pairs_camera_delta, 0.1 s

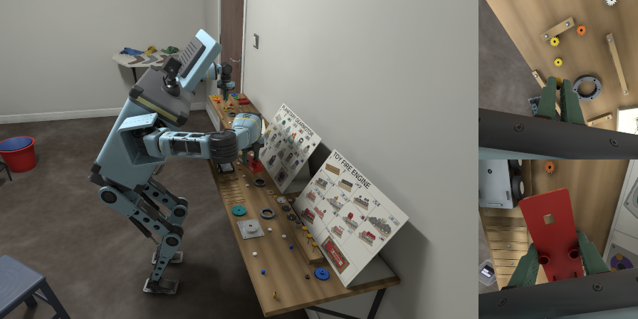R 51 10 1486, -3 85 52, 85 -25 47, 49. L -92 -413 2193, -3 85 52, 91 24 -34, 8. Base. Camera 871, 4 -86 -51

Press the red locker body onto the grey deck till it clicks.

R: position x=-4 y=-4 z=+5 rotation rx=+0.6 ry=-14.6 rz=-8.7 grip=-9 | L: position x=+1 y=+29 z=-49 rotation rx=-0.4 ry=-0.1 rz=+0.0 grip=-8 | base forward=+0 left=+0 turn_left=+0.0
